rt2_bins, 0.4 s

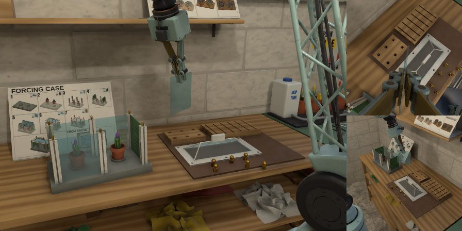R 602 -330 333, -5 -36 -93, -99 13 0, 2. Camera 74 658 550, 47 -83 -32, -87 -49 1

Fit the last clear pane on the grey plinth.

0 156 198 143 129 128 82 255
